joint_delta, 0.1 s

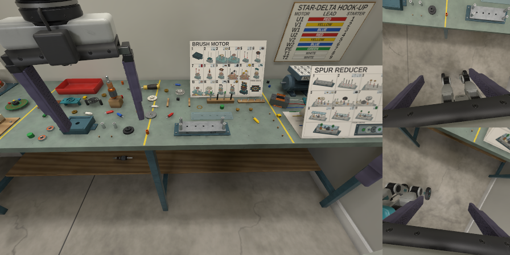R joints 56 122 -43 128 114 -92 13, 225 -458 247, 0 0 -100, 0 -100 0, 128. L joints 121 24 -94 90 118 -98 67, 433 84 329, 0 0 -100, 0 -100 0, 128. Torso joints 383. Base. Head -14 43. Camera 150 -20 536, 70 -18 -69, -25 -97 0

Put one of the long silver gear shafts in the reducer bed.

L500499500500500500501500 B500500437
